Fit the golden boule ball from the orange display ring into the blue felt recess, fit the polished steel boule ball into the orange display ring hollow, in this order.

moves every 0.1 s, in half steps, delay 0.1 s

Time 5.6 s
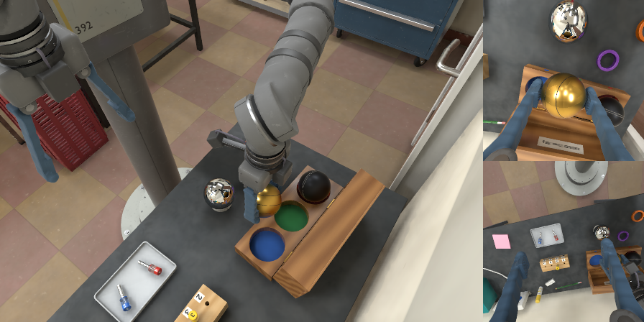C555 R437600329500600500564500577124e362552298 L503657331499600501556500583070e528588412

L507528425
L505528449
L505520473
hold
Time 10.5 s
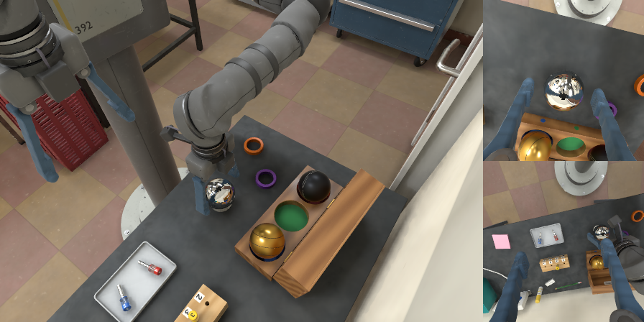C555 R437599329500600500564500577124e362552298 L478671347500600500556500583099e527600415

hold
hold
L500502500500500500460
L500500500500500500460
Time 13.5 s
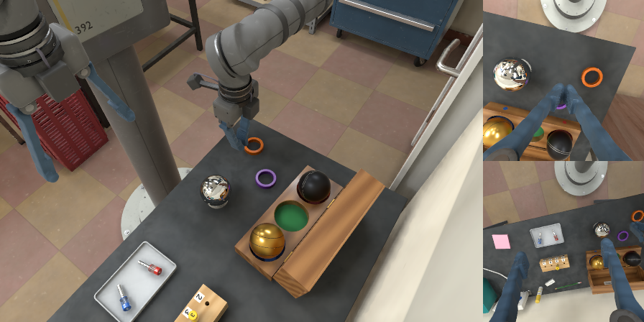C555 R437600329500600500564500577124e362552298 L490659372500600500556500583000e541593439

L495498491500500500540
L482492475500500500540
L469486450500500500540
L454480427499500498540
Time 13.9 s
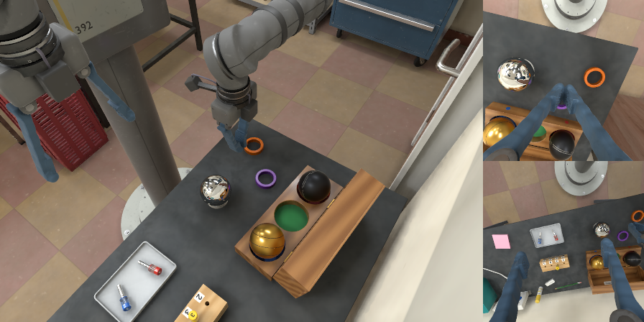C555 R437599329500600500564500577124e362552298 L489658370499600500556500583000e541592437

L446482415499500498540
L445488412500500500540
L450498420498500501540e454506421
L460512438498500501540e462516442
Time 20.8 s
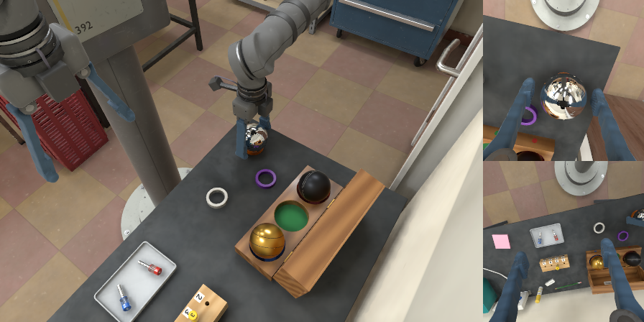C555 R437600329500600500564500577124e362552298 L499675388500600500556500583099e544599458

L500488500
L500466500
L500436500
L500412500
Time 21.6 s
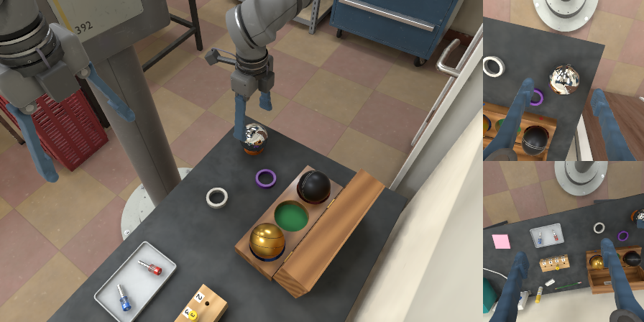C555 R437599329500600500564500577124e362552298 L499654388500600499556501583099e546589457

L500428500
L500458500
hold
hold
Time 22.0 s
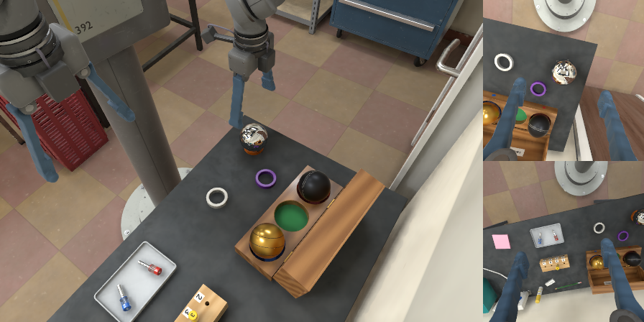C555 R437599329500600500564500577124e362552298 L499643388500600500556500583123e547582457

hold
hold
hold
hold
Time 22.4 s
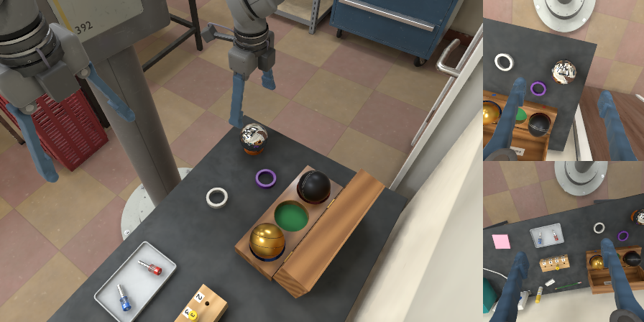C555 R437599329500600500564500577124e362552298 L499642388500600500556500583123e546582456

hold
hold
hold
hold
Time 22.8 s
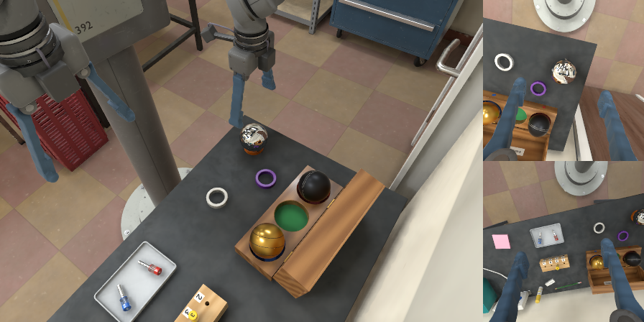C555 R437599329500600500564500577124e362552298 L499642388500600500556500583123e547582456

done
